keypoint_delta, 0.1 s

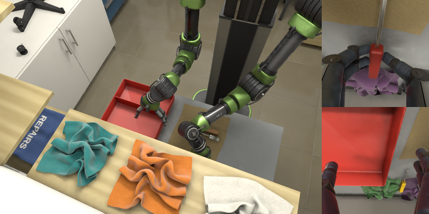R -129 1057 515, -7 97 -23, 97 1 -25, 126, tips 0 -75 146, 12 74 147, -12 74 147. L 81 1143 294, -13 94 -32, 92 0 -39, 16, tips 0 18 144, 12 -15 146, -12 -16 146. Base. Camera 1183, -7 88 48, 100 8 0

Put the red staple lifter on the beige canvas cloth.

R500500500 L500500500486499505514499493t500481492i500516494m500515494 B500500500
